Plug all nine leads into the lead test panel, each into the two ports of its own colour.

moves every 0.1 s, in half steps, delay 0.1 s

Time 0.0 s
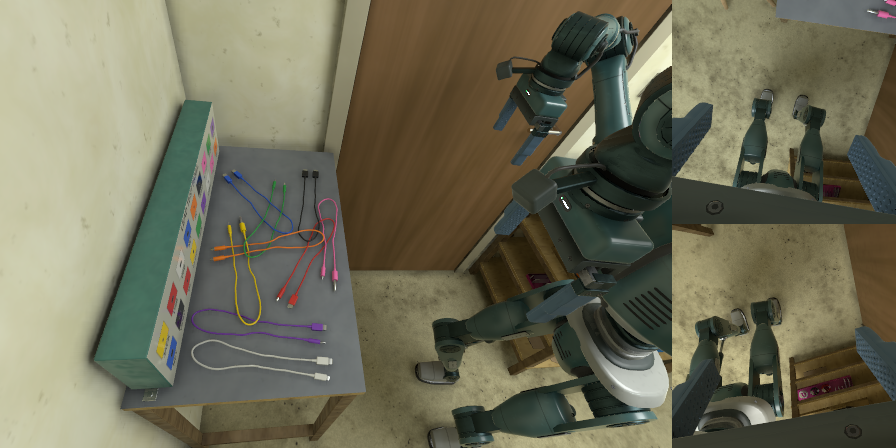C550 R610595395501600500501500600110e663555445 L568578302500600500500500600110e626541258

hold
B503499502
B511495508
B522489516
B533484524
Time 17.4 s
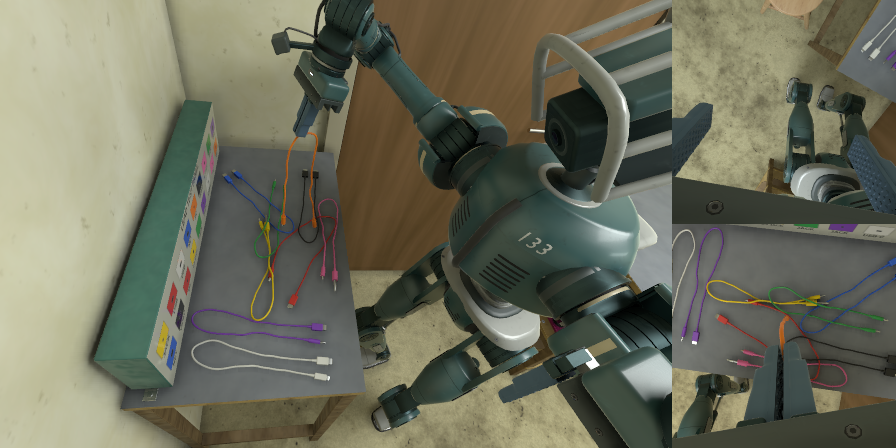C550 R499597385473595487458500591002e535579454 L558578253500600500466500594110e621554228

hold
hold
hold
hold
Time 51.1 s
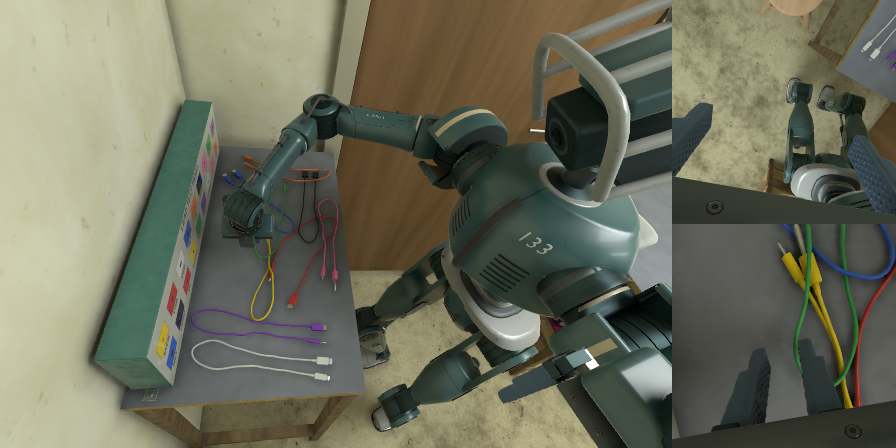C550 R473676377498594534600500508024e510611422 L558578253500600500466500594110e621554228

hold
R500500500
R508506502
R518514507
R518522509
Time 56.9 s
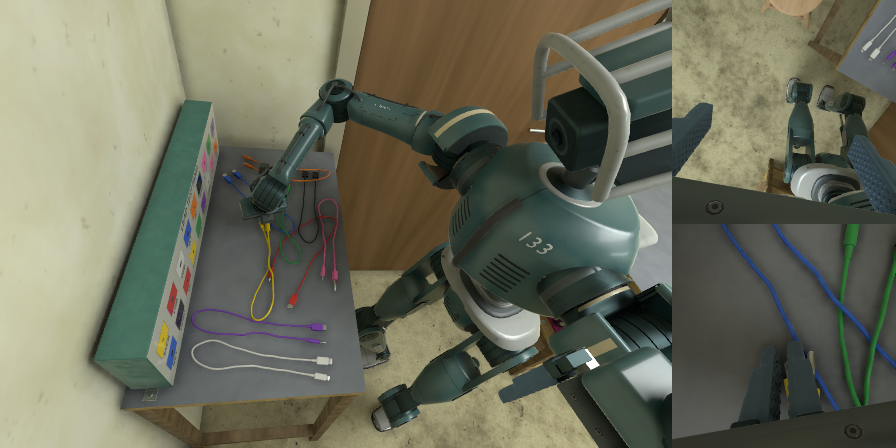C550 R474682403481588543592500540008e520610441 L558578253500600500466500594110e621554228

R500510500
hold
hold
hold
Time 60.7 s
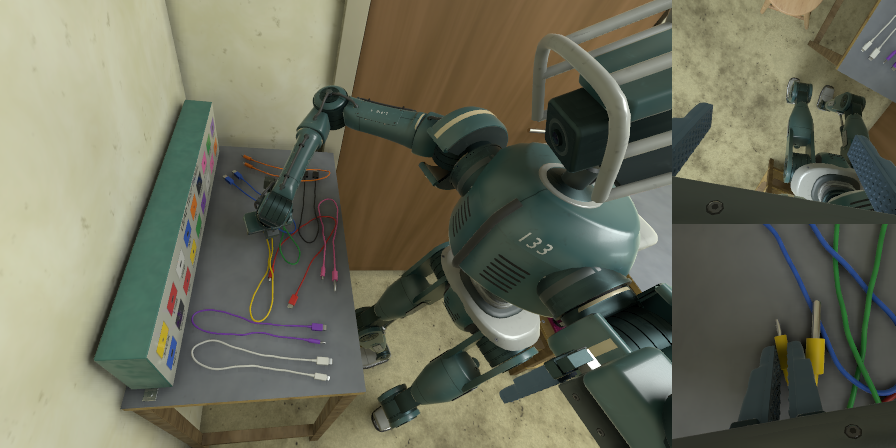C550 R478684394481588544592500540008e516612435 L558578253500600500466500594110e621554228

hold
R498480496
R497452486498496500500
R493432454500488502500
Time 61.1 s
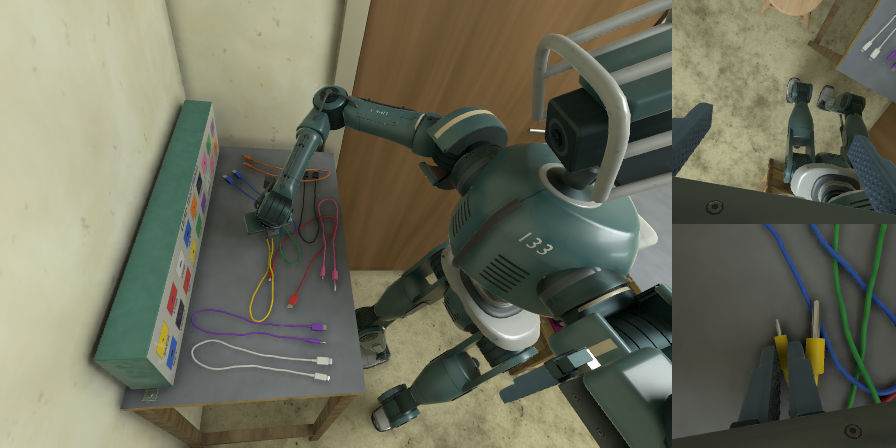C550 R478683394481588543592500540008e516612435 L558578253500600500466500594110e621555228

R491432417500476502500e473470452
R486442389502462500500
R483452379502452500500
R483460375500442500500
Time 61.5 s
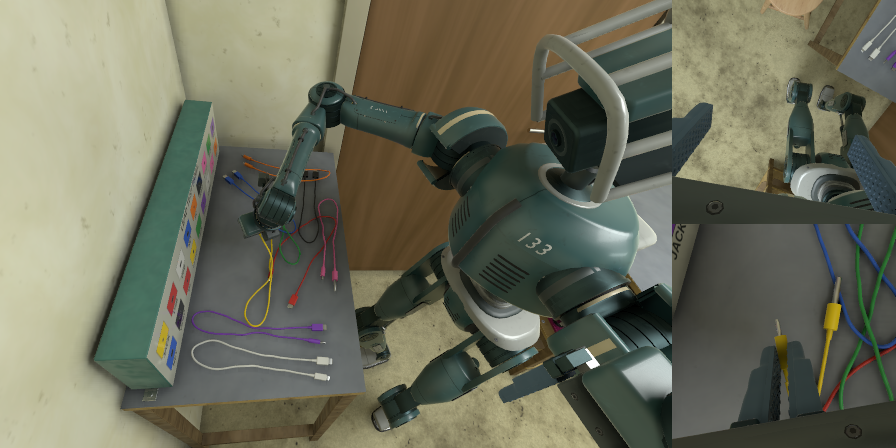C550 R476670379474588539584501555008e512606427 L558578253500600500466500594110e621555228

R483464371498436500500
R483468371500434500500e484478433
R483468369500432500500
R485468369500434500500
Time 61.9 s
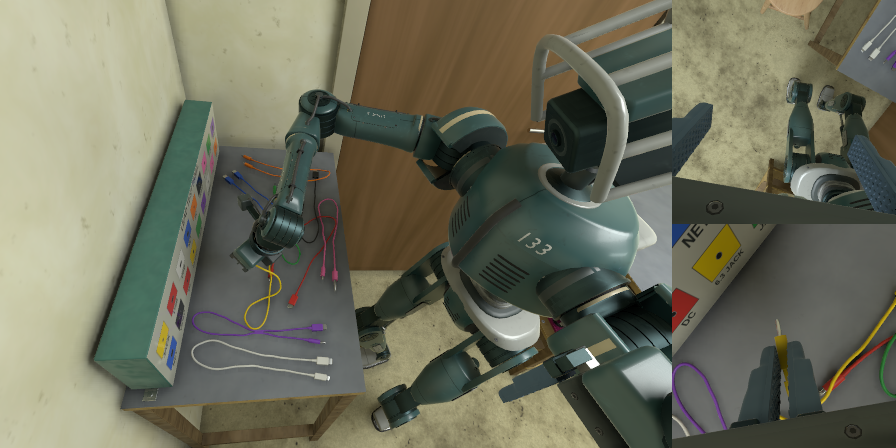C550 R473662353459588525553500585008e507603412 L558578253500600500466500594110e621555228

R485468371498438500500
R483470371498444500500
R479472373500450500500e503486416
R472478384500464502500e507490412
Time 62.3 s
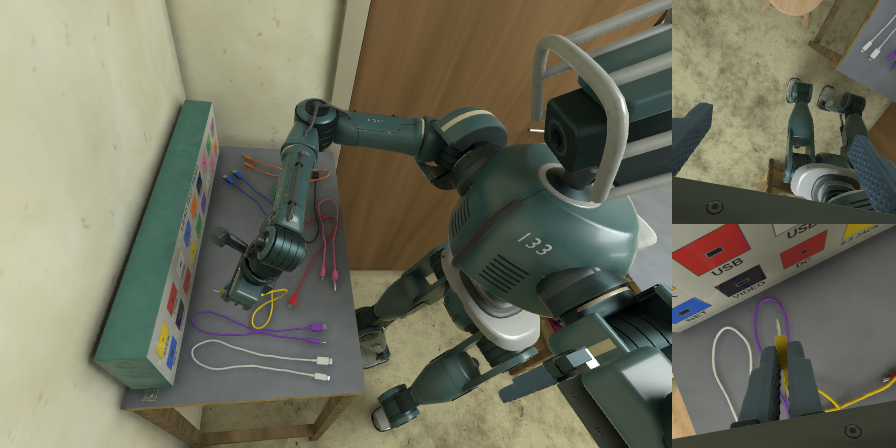C550 R469655326453588505511501599008e506601397 L558578253500600500466500594110e621555228

R465488404500476502500e512498423
R459504440e511508441
R456512471500496500500
R470510492
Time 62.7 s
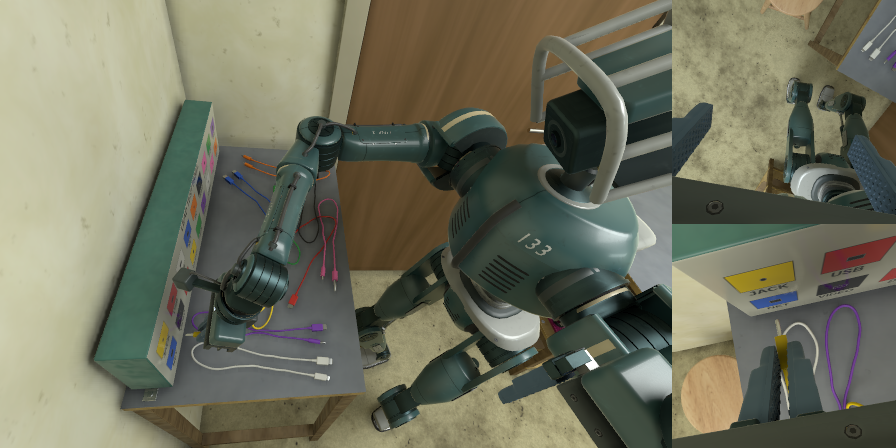C550 R462652305452588496491500600008e508600380 L558578253500600500466500594110e621555228

hold
hold
hold
hold
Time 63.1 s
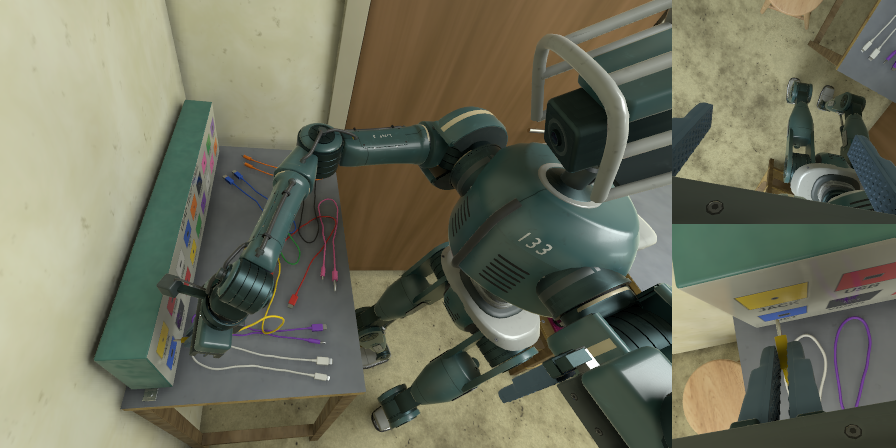C550 R459653304452588495491501600008e508601378 L558578253500600500466500594110e621554228

hold
hold
hold
R488500499
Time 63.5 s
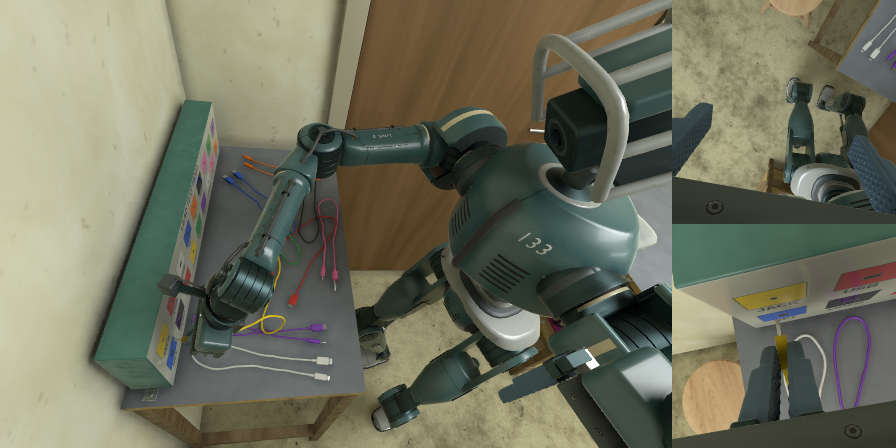C550 R459653304452588495491500600008e508601378 L558578253500600500466500594110e621554228

R476500497
R476500497
R482500497
R486500497
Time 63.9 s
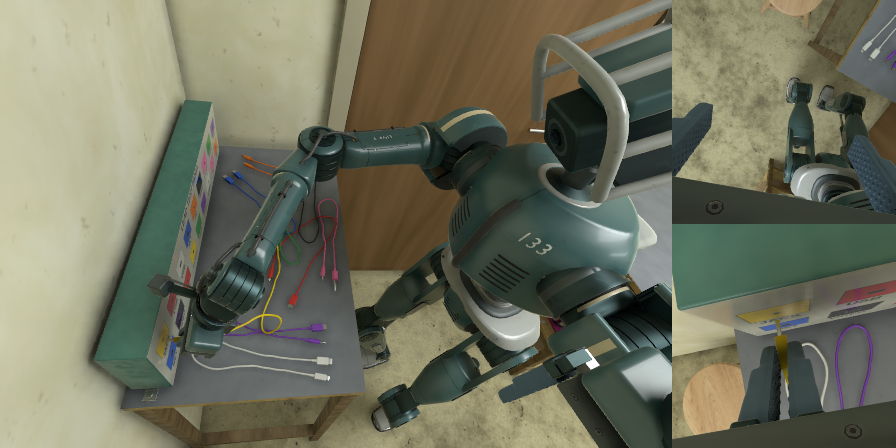C550 R455653304452588495491500600008e509601376 L558578253500600500466500594110e621554228

R490500497
hold
hold
hold
